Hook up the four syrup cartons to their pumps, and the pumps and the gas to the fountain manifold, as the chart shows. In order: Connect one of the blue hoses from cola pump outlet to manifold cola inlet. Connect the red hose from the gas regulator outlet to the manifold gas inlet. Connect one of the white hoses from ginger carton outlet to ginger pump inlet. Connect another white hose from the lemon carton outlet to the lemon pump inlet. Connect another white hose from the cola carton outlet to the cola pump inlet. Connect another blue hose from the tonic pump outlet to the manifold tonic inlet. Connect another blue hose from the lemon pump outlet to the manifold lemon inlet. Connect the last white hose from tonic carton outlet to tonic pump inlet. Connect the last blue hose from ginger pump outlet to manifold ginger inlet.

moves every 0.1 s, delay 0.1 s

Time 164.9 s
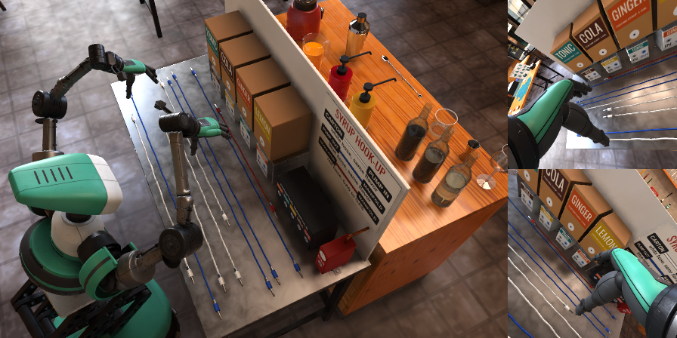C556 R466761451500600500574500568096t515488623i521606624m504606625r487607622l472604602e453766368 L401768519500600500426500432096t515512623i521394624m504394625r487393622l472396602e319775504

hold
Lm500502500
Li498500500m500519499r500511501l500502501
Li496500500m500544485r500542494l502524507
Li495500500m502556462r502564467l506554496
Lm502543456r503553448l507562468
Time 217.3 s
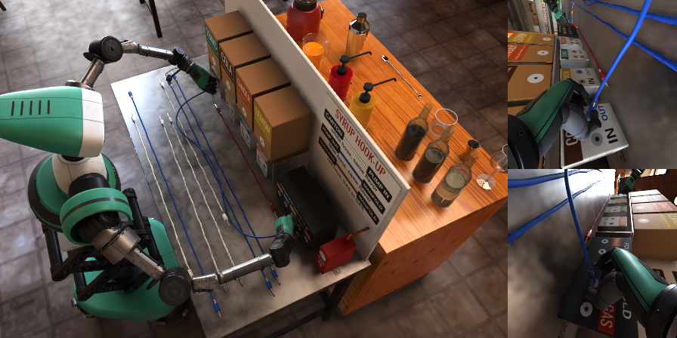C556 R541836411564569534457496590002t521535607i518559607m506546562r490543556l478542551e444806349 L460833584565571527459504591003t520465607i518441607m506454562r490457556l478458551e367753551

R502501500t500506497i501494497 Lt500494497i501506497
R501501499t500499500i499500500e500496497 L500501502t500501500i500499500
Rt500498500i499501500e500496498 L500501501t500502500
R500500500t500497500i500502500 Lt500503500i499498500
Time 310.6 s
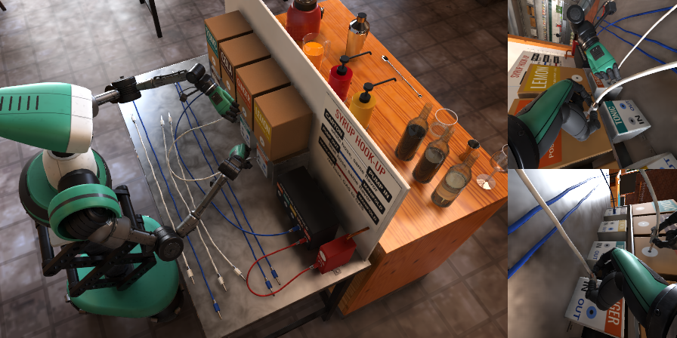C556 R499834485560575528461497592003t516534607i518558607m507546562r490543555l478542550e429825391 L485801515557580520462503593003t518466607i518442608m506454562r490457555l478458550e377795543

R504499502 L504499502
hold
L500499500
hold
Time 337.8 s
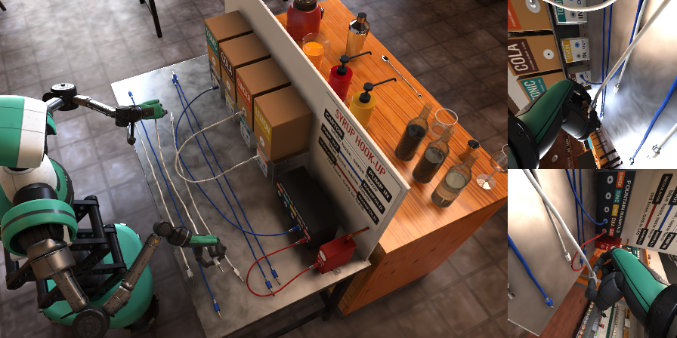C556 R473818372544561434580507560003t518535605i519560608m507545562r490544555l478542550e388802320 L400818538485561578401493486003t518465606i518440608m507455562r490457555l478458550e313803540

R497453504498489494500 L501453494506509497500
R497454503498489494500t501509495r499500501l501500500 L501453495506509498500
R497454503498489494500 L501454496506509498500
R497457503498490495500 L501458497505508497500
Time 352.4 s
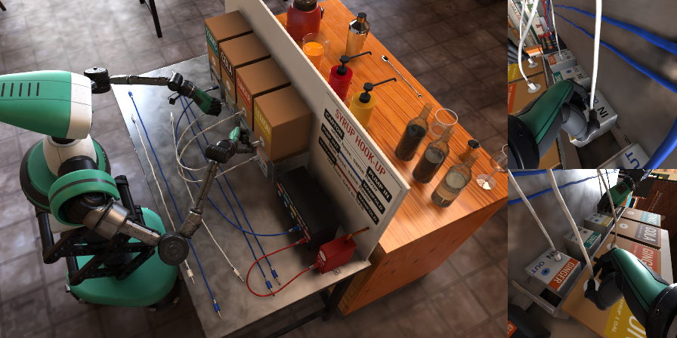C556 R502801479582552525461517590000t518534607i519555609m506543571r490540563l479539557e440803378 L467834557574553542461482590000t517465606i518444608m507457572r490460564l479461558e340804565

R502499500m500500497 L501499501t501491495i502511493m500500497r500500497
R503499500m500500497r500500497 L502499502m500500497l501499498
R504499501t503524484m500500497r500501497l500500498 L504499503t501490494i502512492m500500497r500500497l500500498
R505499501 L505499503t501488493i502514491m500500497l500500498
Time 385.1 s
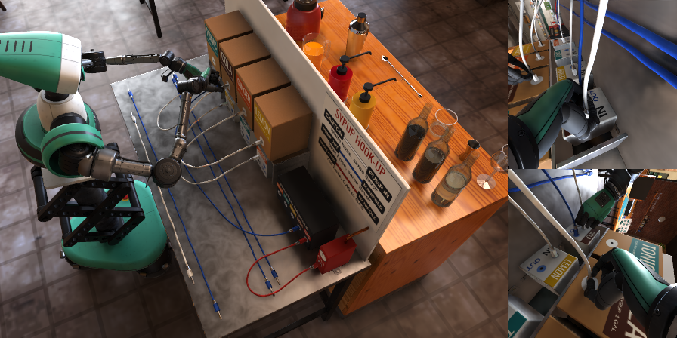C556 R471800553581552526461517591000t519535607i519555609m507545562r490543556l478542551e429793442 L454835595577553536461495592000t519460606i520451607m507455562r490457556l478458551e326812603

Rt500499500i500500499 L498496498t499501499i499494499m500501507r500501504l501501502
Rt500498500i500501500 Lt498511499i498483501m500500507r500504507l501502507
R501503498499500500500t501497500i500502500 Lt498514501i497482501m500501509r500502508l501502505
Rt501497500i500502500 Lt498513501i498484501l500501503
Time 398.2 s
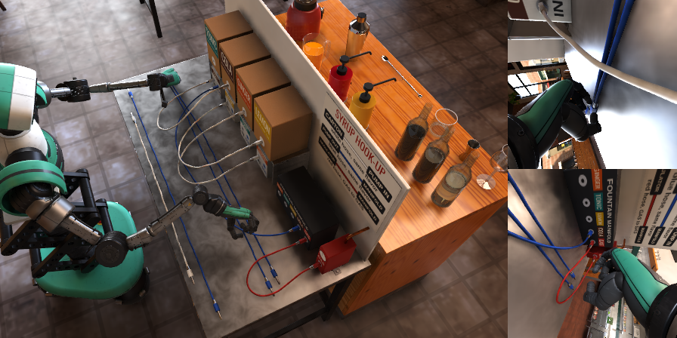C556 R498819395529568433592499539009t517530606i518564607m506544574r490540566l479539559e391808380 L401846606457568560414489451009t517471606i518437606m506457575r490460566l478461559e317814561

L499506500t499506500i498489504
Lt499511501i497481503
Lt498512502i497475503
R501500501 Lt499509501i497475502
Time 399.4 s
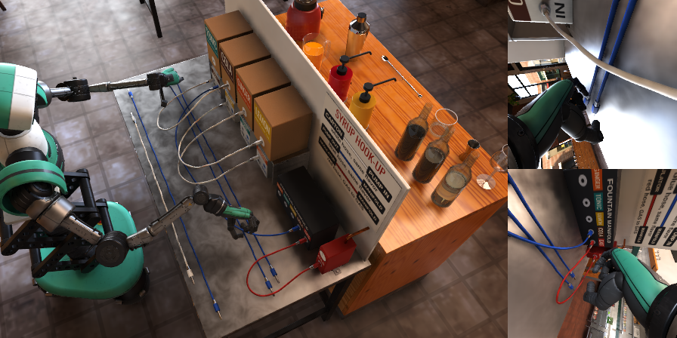C556 R498819395529568433592500539009t517530606i518564607m506544574r490540566l479539559e391808380 L401844606457568560413488451036t516485607i514411609m506457575r490460566l478461559e317814561

L499492501
L500493500t502490500i502510499
L500494500i501506500
L500495500t500503500i501503499m500500499
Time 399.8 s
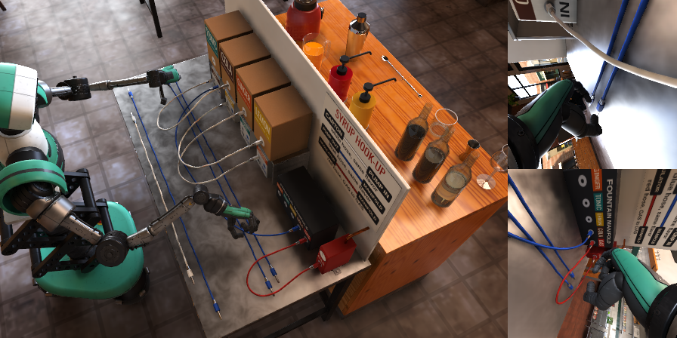C556 R498819395529568433592499539009t517530606i518564607m506544574r490540566l479539559e391808380 L401841606456568559414487451014t517473607i517432608m506457575r490460566l478461559e317813561

L500496500t499499498i501509496m500500497r500499498l500500498
Lt500502500i500502500m499500500r500499500l501500500
Lt501498500m500500501r500500501
Lt500496499i500503500m500500501r500500501
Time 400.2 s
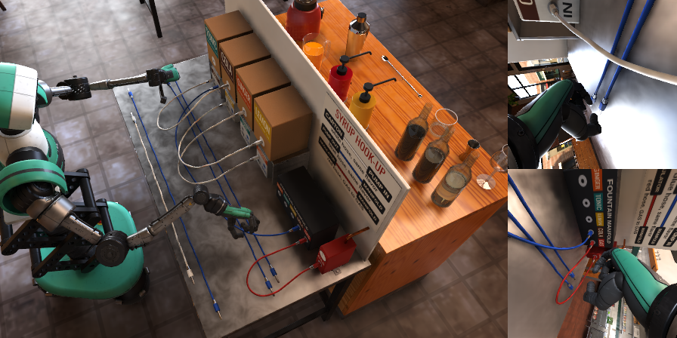C556 R498819395529568433592500539009t517530606i518564607m506544574r490540566l479539559e391808380 L401840606456568559414487451010t517472606i518437607m506457573r490459565l479461559e317813562

Lt501488495i502510495m500500497r500500497l500500498
L500502500500499500500t500499500i500499500m500500501r500501500l500500501
L500505501500498501500m500500501r500500501l500500501
L500508501500498501500r500500502
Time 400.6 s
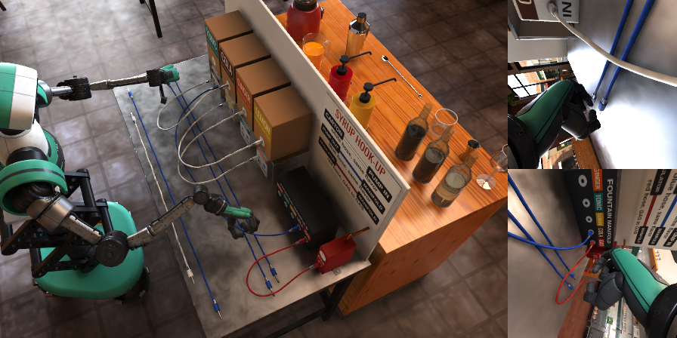C556 R498819395529568433592500539009t517530606i518564607m506544574r490540566l479539559e391808380 L401841606456568559414486451003t518466604i519441606m506457573r490460565l479461559e317813561

L500509501
L500510501
L500511500
L500511499
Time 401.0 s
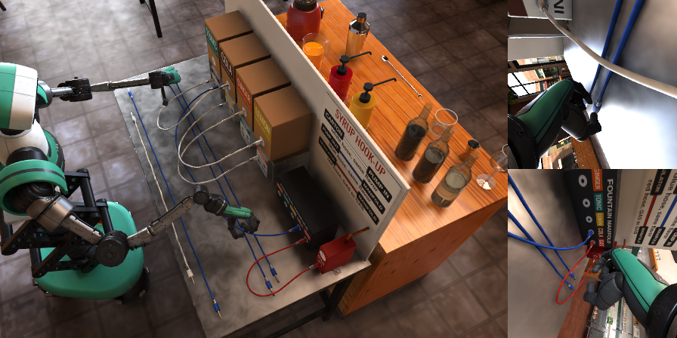C556 R498819395529568433592500539009t517530606i518564607m506544574r490540566l479539559e391808380 L401845607454567558415486449009t518470606i518436608m506457574r490460566l479461560e318813560

L500511499
L499511500
L499511500i500499501
L499510500
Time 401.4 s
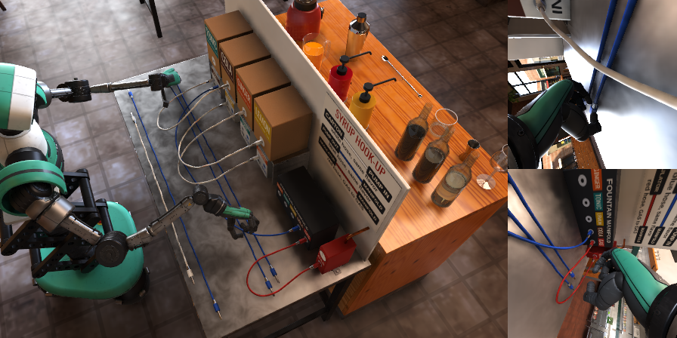C556 R498819395529568433592499539009t517530606i518564607m506544574r490540566l479539559e391808380 L401846607455568559415488449009t518470606i518436607m506457574r490460566l479461560e318814560

hold
L499509500498500503500
hold
hold
Lt500495500i501504501
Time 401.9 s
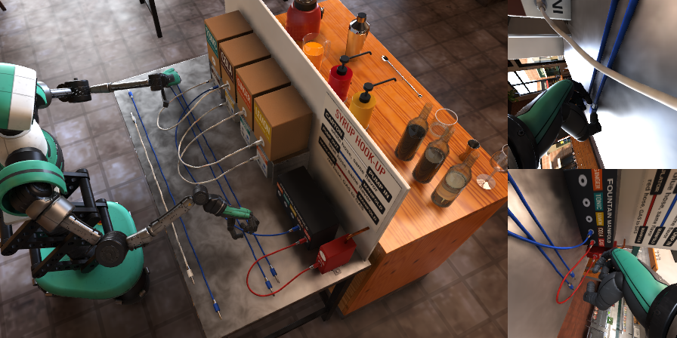C556 R498819395529568433592499539009t517530606i518564607m506544574r490540566l479539559e391808380 L401846607456568558415489449009t518470606i518436607m506457574r490460566l479461560e318814560

hold
hold
Li501505500
Li501505500
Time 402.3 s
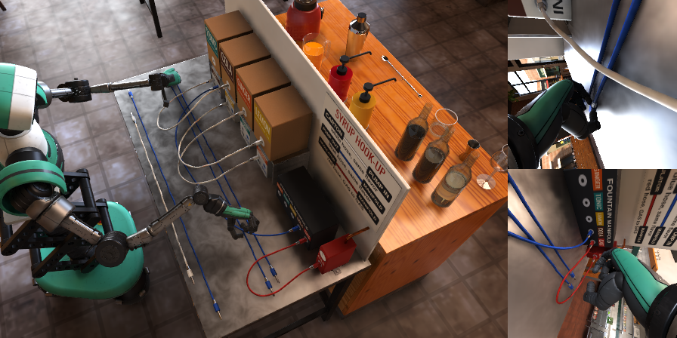C556 R498819395529568433592499539009t517530606i518564607m506544574r490540566l479539559e391808380 L402846607456568558415489449004t518466606i518438608m506457574r490460566l479461560e318814560

Lt500503500i501506499
Lt500502500i500502499
Lt501493496i502510495m500500499r500500498l500500498
L497510499t502483491i504517490m500500497r500500497l500500497
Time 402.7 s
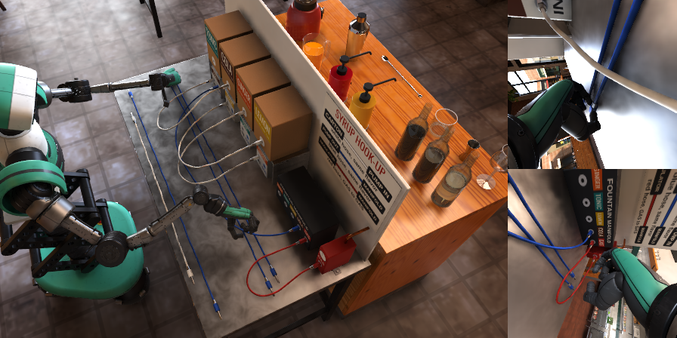C556 R498819395529568433592499539009t517530606i518564607m506544574r490540566l479539559e391808380 L402846607456568558415489449005t518467606i518439608m506457574r490460566l479461560e318814560

Lt503478487i505522486l501500497
Lm500500497r500500497l501499497
Lm500500497r500500497
Lm500500497l500500498
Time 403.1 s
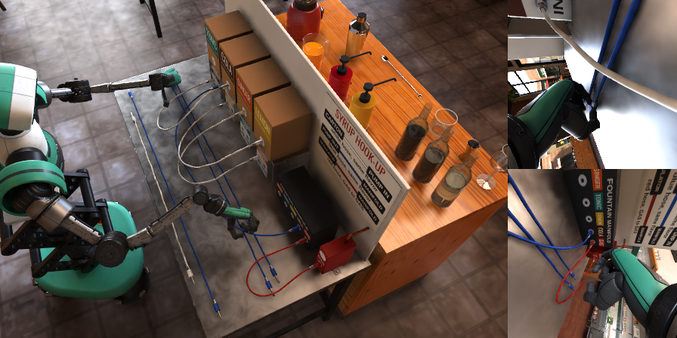C556 R498819395529568433592499539009t517530606i518564607m506544574r490540566l479539559e391808380 L402846607456568558415489449002t518465606i518439608m506457571r490460562l479460556e318814560

Li505522485m500500497r500500497l500500498
Lm500500497l500500498
hold
Lm500500497r500499497l500499498
hold
L497509499
L496503499m500499498r499499499l500499499
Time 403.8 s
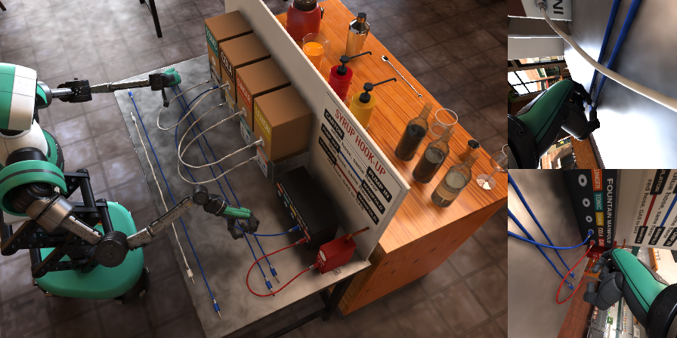C556 R498819395529568433592499539009t517530606i518564607m506544574r490540566l479539559e391808380 L402846607456568558415488449002t518464606i518439608m506457565r490459557l479459552e318814560

L495499498
L494503498
L495507498i505521486m500499500r500499499
L496507498t500487492i503514491m500500503r500500502l500500501
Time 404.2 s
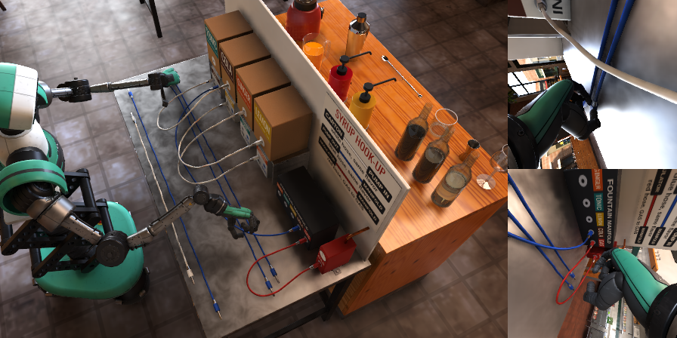C556 R498819395529568433592500539009t517530606i518564607m506544574r490540566l479539559e391808380 L401846606455568558415487449002t519464606i518440608m506456563r490458557l478458551e317814560

Lt498502498i500500497m500500506r500501506l501502505
Lt498511500i499491499m500503509l501502507
Lt498511500i499490500m500501508
Lt499512503i499489502m500500506r500500502l500501504
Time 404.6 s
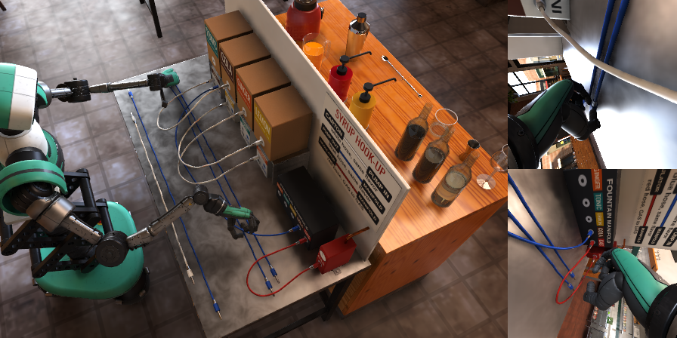C556 R498819395529568433592499539009t517530606i518564607m506544574r490540566l479539559e391808380 L400846606455568558415487449004t518466605i518438606m506456569r490459561l479460556e317815560

Lt500505501i499490502r500500502l500500502
Li499492502r500500502
L501504501i499493502r500500502
L500498501t500499500r500500502
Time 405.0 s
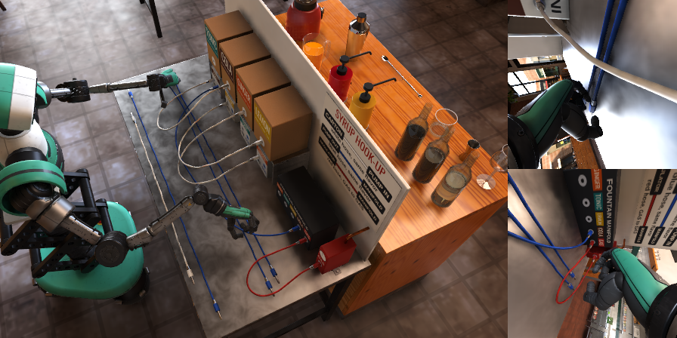C556 R498819395529568433592499539009t517530606i518564607m506544574r490540566l479539559e391808380 L400846605455568558415487449019t517477607i517430607m506456574r490459564l478461559e316815560

L500492501t500497500i500500501
L500488501t500495500i501504500
L500487500
L500490500i501506500
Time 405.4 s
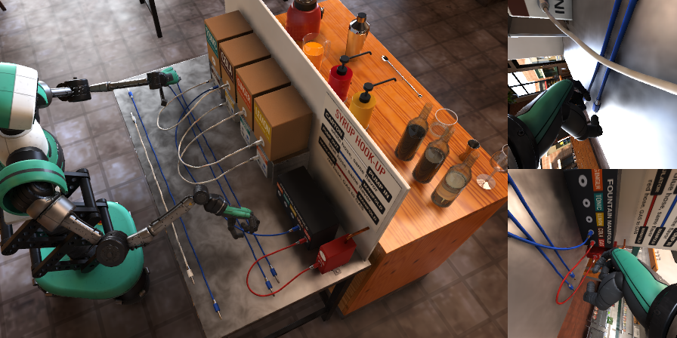C556 R498819395529568433592500539009t517530606i518564607m506544574r490540566l479539559e391808380 L400843606454568558415486449017t517474607i517428608m506456574r490459566l479461560e317814561

L500493500i500505500
L500494500i500505500
L500495500t500499500
L500497500t500501499i501503499
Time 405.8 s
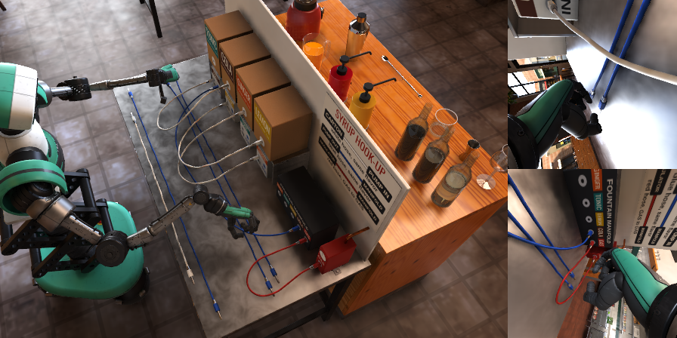C556 R498819395529568433592500539009t517530606i518564607m506544574r490540566l479539559e391808380 L400840606454568558415486449011t517472607i517434608m506456574r490459566l479461560e317813561

Lt500496498i501507497m500500497r500500498l500500498
Lt500500499i500501499m499500500r500501500l501500500
L499500500t500499501i499498501
L500501500t500501501m500500502r500500501l500500501e500497502
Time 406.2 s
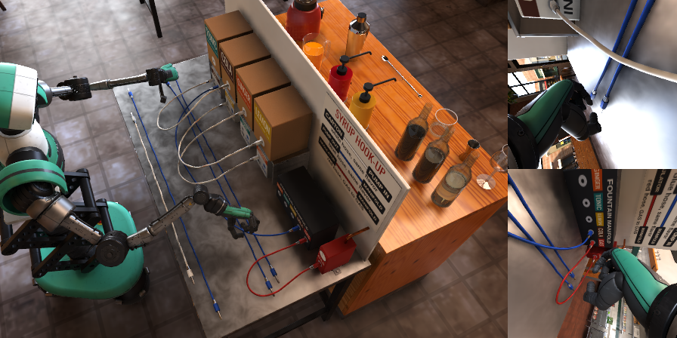C556 R498819395529568433592500539009t517530606i518564607m506544574r490540566l479539559e391808380 L400839606454568558415486449007t517470605i518440606m506456573r490460565l479461559e318813561

L501504501501498500500
L502508502
L502511501500498500500
L501512500
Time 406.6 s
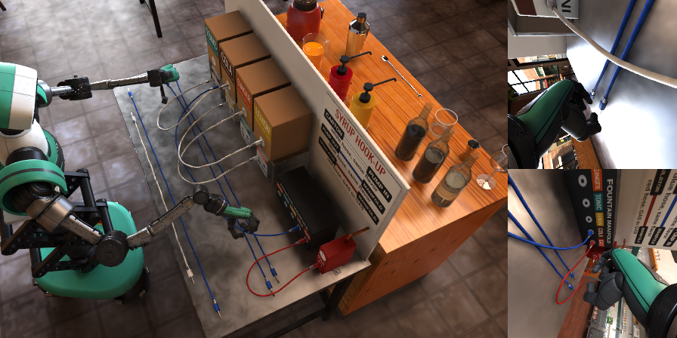C556 R498819395529568433592500539009t517530606i518564607m506544574r490540566l479539559e391808380 L400841606453567557416486447009t517470606i517436608m506457575r490460566l478461560e318812561

L500512500
L499511500
L499511500
L500511500
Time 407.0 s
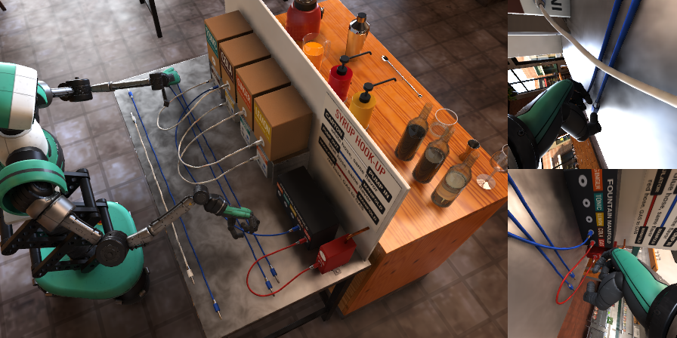C556 R498819395529568433592500539009t517530606i518564607m506544574r490540566l479539559e391808380 L401846606452567557417486447009t517470606i517436608m506457575r490460566l478461560e319813560

L499509500
hold
hold
L499508500
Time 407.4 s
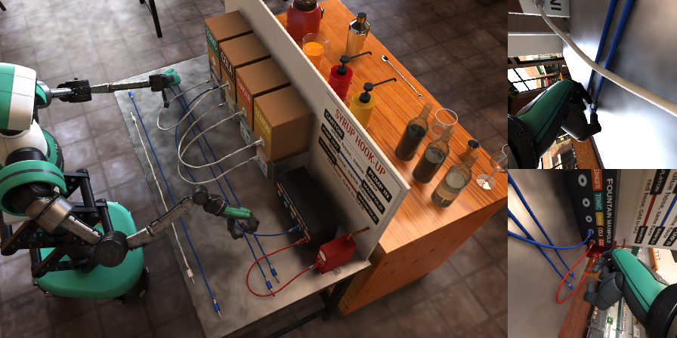C556 R498819395529568433592499539009t517530606i518564607m506544574r490540566l479539559e391808380 L401847606454568557416488446009t517470606i518436607m506457575r490460566l478461560e318814560

Lt500497500i500503500
Lt500495500i500504500
hold
Li500504500
Lt500498500i500505500
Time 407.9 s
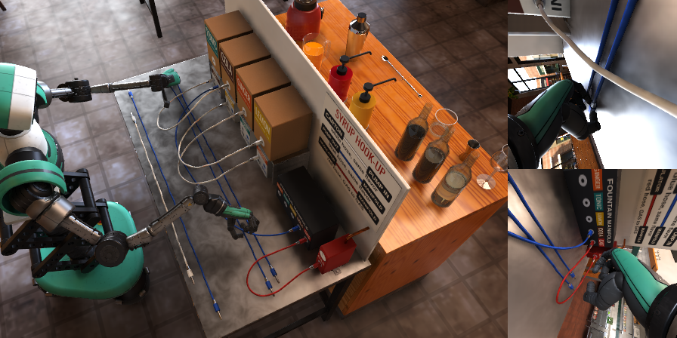C556 R498819395529568433592499539009t517530606i518564607m506544574r490540566l479539559e391808380 L401847606454568557416489446005t517467606i518437608m506457575r490460566l478461560e318814560

Lt500503500
Lt500502500i500501500
Lt501492495i502509495m500500498r500500499l501500499
Lt502482490i503517490m500500497r500500497l501500497
Lt503479487i505521487m500500497
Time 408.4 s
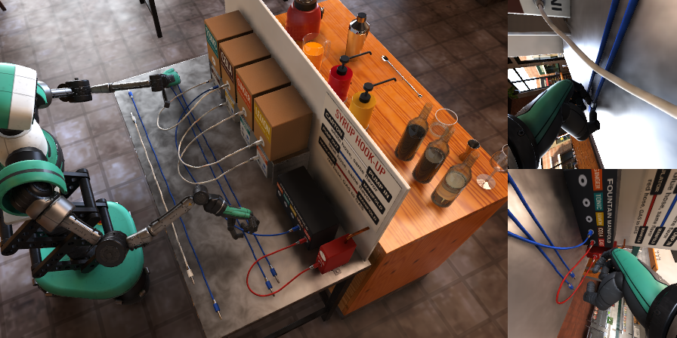C556 R498819395529568433592499539009t517530606i518564607m506544574r490540566l479539559e391808380 L401847606454568557416489446003t517465605i518439607m506456574r490460565l479461559e319814560

Lt503480488m500500497r500500497
Li503521487m500500497r500500497l500500498
Lm500500497l501500498
Lt504480488m500500497r500500497l501499498
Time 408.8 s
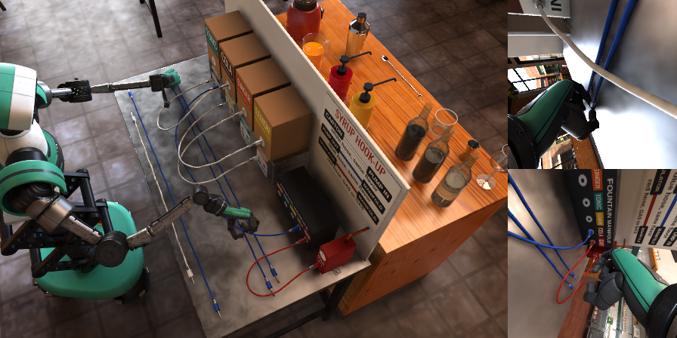C556 R498819395529568433592499539009t517530606i518564607m506544574r490540566l479539559e391808380 L401847606454568557416488446001t517464605i518439607m506456569r490460561l479460556e319814560

Lm500500497r500499497l500499498
L498506500
L497498502i505521487m500500497r500499497l500500498
L496490505
L495485511500501501500t503480486m500500497r500499498l500499498
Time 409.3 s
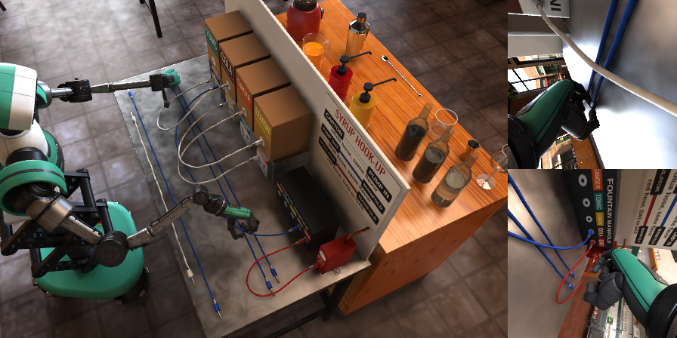C556 R498819395529568433592499539009t517530606i518564607m506544574r490540566l479539559e391808380 L401846606453568557417487446001t517464606i518439607m506456566r490459559l479459554e319814560

L492485516500502500500t502481488i504520488m500499498
L489489521500502500500t501485491i503516491m500499498r500499498l500499498
L487493526500503500500t500489494i502512494m500499498
R500501500 L486495529500503500500t500490494i501510494m500499499r499499499l500499499
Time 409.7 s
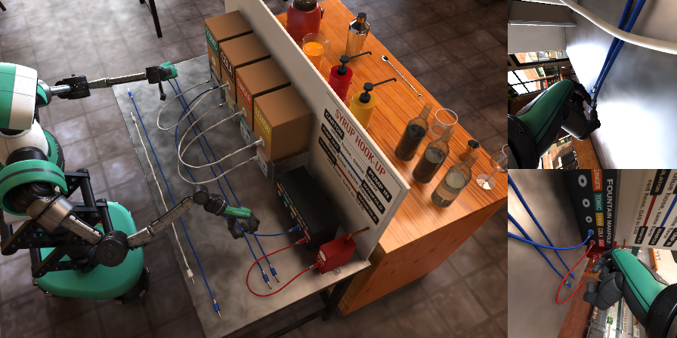C556 R498819395529568433592499539009t517530606i518564607m506544574r490540566l479539559e391808380 L397841613454567558415486448002t519464607i519440608m506456563r490458556l478459551e315812563

R500503500 L486495529500503500500r499498500
R500508500 L486496528500504500500
R500514501 L486496528500504500500
R500518501500499500500 L486495529500503500500
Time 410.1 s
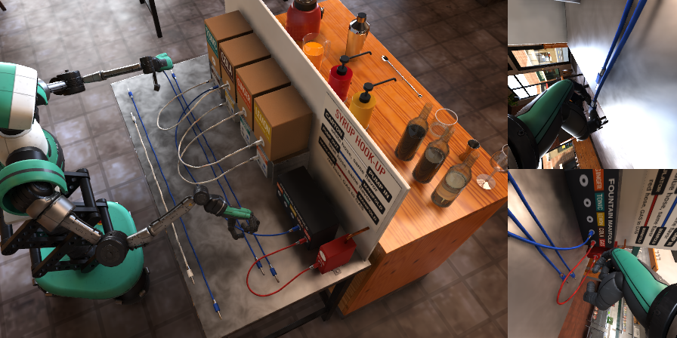C556 R498820395529568433592500539009t517530606i518564607m506544574r490540566l479539559e390808380 L392839625457567560413486453002t518465606i518440608m506455562r490457555l478458550e309809568

R500520501 L487494529500503500500
R500520500 L487495528500504500500
R500518500 L488495526500503499500
R500511500 L492497515i502511494m500500501
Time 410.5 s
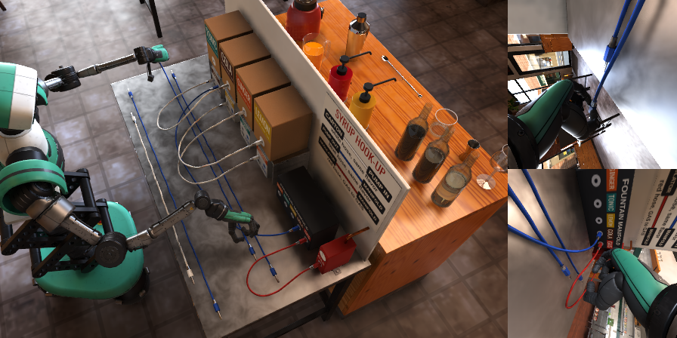C556 R498829395529568433592500540009t517530606i518564607m506544574r490540566l479539559e389811380 L386837638460567562411486457002t518465606i518440608m506455562r490456556l478458550e304806571

Li502510494
L500500500
R500499499500500501500
hold
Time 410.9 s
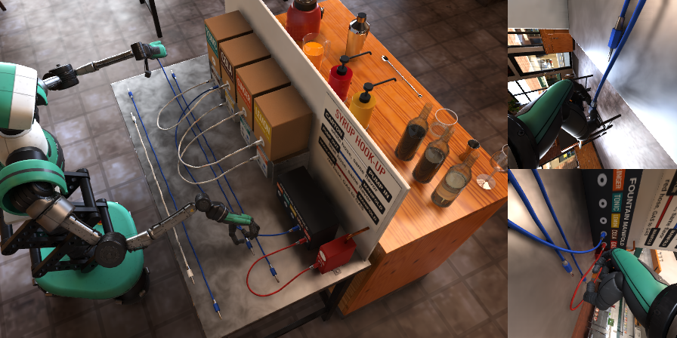C556 R499832396529568433592500540009t517530606i518564607m506544574r490540566l479539559e388811380 L384836642461567563410486458002t518465606i518440608m506455563r490456556l478458550e303805572

R499499500500500500500
R499500500
R500503500
R502514503500499500500
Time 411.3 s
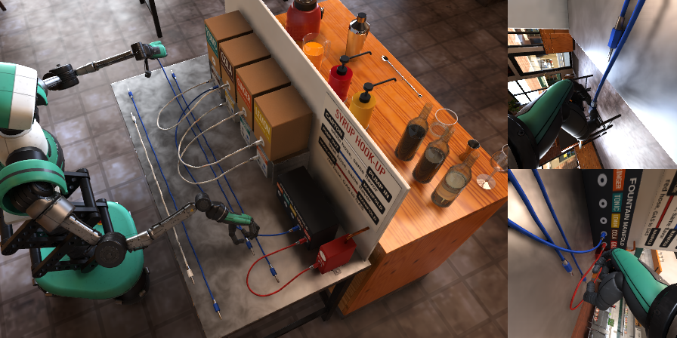C556 R498831395529568433592500540009t517530606i518564607m506544574r490540566l479539559e388811380 L384836642461567563410486458002t518465606i518440608m506455563r490456556l478458550e303805572

R503524507
R503526507500499499500
R502523504500499499500
R499518501
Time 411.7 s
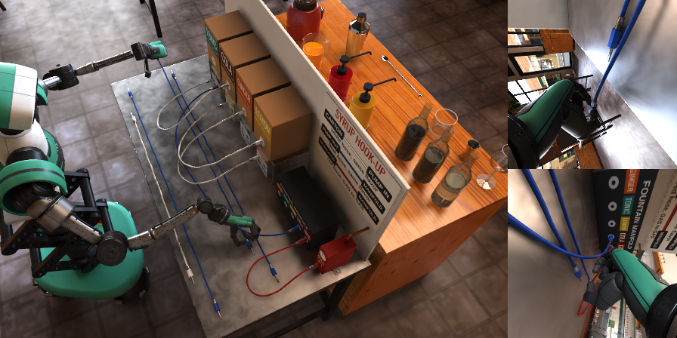C556 R500840398530568433591500541009t517530606i518564607m506544574r490540566l479539559e388813382 L384836642461567563410486458002t518465606i518440608m506455563r490456556l478458550e303805572

R496513499
R493508497
R490502495
R489501495499500501500
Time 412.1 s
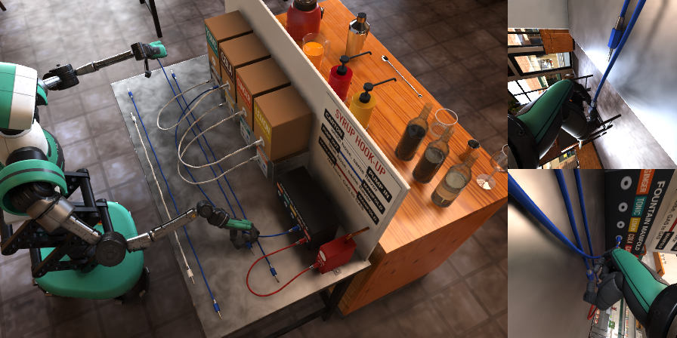C556 R499846398531568434591500541010t517530606i518565607m506544574r490540566l479539559e386815382 L384836642461567563410486458002t518465606i518440608m506455563r490456556l478458550e303805572

R490501496499500502500e496498490
R494502497498500505500
R498504499496500508500i500500501
R500507500496500508500i500499501
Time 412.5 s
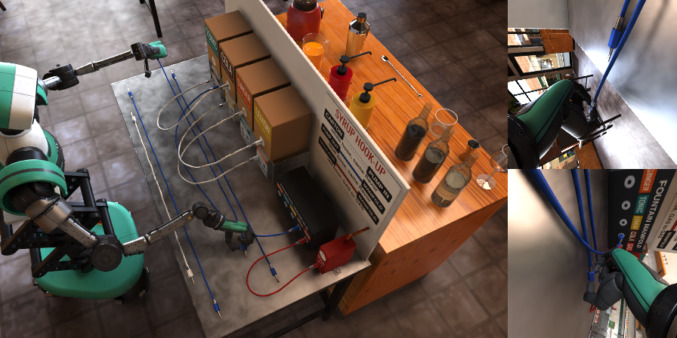C556 R494846396529568433591502542010t517530606i518565607m506544574r490540566l479539559e384815378 L384836642461567563410486458002t518465606i518440608m506455563r490456556l478458550e303805572

R500507500497500506500
R499506500499500504500
hold
hold
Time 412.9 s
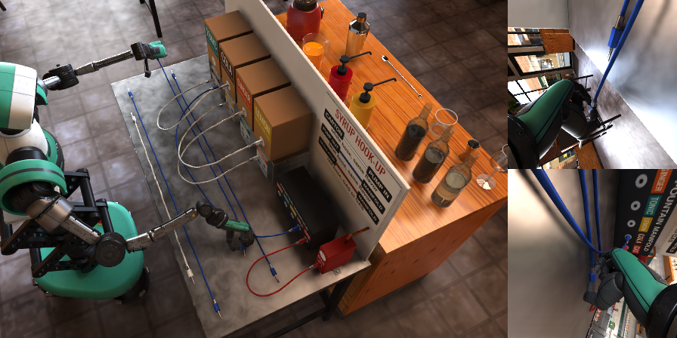C556 R494847396523567430590512541010t518530606i517565608m506544574r490540566l479539559e387814381 L384836642461568563410486458002t518465606i518440608m506455563r490456556l478458550e303805572

hold
hold
Rt500505500i501495500
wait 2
Ri501495500
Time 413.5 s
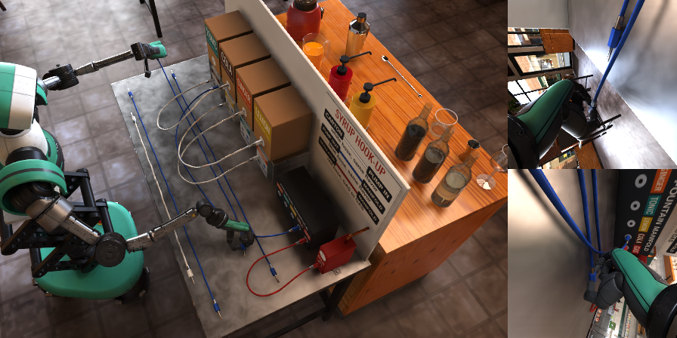C556 R495847396523567430590512541006t517533606i518563608m506544574r490540566l479539559e387814381 L384836642461568563410486458002t518465606i518440608m506455563r490456556l478458550e303805572

Rt500501499i501495498r500500499
Rt501510494i502487493m500500497r500500497l500500498
Rt502519489i504480487
Rt503520488i504480488m500500497r500500497l500500497
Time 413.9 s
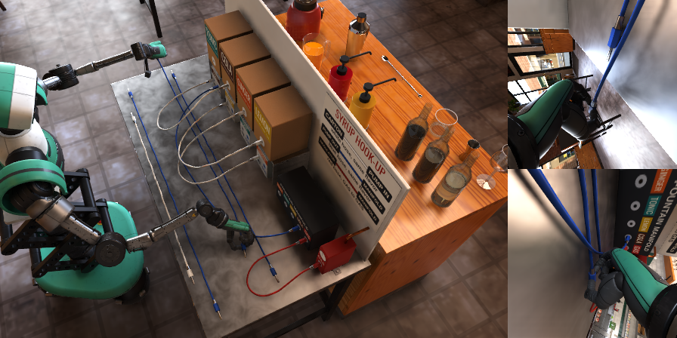C556 R494847396523567430590512541003t517534606i518561607m506544573r490540565l479539559e387814381 L384836642461568563410486458002t518465606i518440608m506455563r490456556l478458550e303805572

R499506499m500500497r500500497
Rt503521487i504481489m500500497r500500497l501501498
Rm500500497r500500497l501501498
Rt503521486i504480488m500500497r500500497l500501498
